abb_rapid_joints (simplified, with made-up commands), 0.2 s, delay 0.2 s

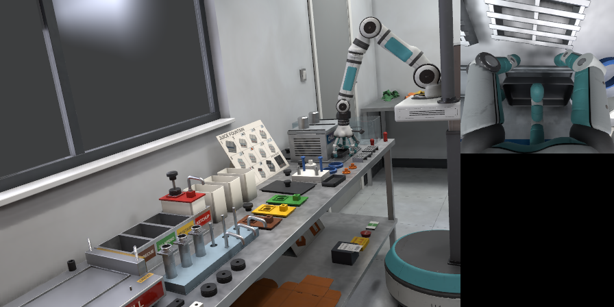R joints -12 36 126 -3 14 -22, 470 88 43, 7 0 -100, 79 61 6, 83, tips 0 -57 147, 55 -18 146, 44 58 147, 11 -15 113, -66 -23 148. Torso joints 699. Base. Camera -370 2267 616, 58 -79 -21, -82 -56 -14
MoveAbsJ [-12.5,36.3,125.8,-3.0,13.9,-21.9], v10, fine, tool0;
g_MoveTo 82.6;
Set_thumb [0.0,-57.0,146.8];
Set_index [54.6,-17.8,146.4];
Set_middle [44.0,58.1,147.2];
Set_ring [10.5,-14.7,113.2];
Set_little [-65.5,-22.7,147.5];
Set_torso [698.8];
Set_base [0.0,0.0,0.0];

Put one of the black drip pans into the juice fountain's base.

MoveAbsJ [-12.3,39.3,124.6,-3.5,12.1,-21.6], v60, fine, tool0;
g_MoveTo 67.5;
Set_thumb [0.0,-57.3,146.8];
Set_index [53.8,-17.3,146.8];
Set_middle [33.9,48.9,148.0];
Set_ring [10.5,-14.8,112.6];
Set_little [-53.8,-15.4,147.7];
Set_base [0.0,0.1,0.0];
